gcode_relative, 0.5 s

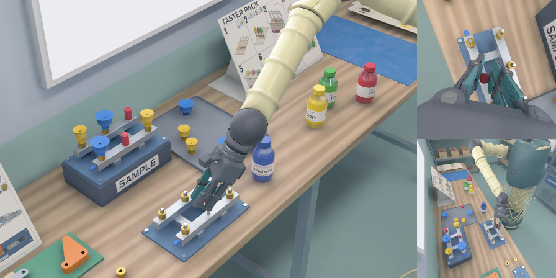R 744 311 905, 37 28 -88, 61 -79 1, 19. Camera 268 1372 1996, 32 -72 -61, -92 -40 0

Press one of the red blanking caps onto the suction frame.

G91 G1 X0.1 Y0.0 Z-21.2 A0.0 B0.0 C0.0 S0.0
